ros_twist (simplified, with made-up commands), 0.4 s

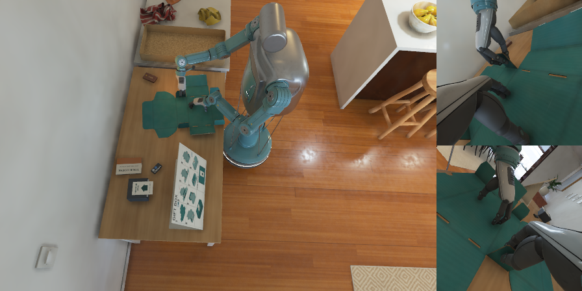R 527 -135 51, 9 0 -100, 8 100 1, 0, tips 15 40 124, 22 51 125, 4 53 125. L 423 -26 16, 1 -1 -100, -93 37 -2, 87, tips 14 4 125, 21 -97 126, 4 -99 125. Base. Camera 499 929 1544, -10 -40 -91, -99 12 6

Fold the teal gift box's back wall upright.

right_twist: {linear: {x: -0.018, y: 0.002, z: -0.002}, angular: {x: 0.01, y: -0.30, z: 0.00}}
right_gripper: {position: 0.000}
right_thumb: {thumb_x: 0.000, thumb_y: 0.000, thumb_z: 0.000}
right_index: {index_x: 0.000, index_y: 0.000, index_z: 0.000}
right_middle: {middle_x: 0.000, middle_y: 0.000, middle_z: 0.000}
left_twist: {linear: {x: 0.000, y: 0.000, z: 0.000}, angular: {x: 0.00, y: 0.00, z: 0.00}}
left_gripper: {position: 0.071}
left_thumb: {thumb_x: -0.002, thumb_y: -0.013, thumb_z: 0.002}
left_index: {index_x: 0.000, index_y: 0.008, index_z: 0.002}
left_middle: {middle_x: -0.001, middle_y: 0.008, middle_z: 0.001}
cmd_vel: {linear: {x: 0.000, y: 0.000}, angular: {z: 0.000}}
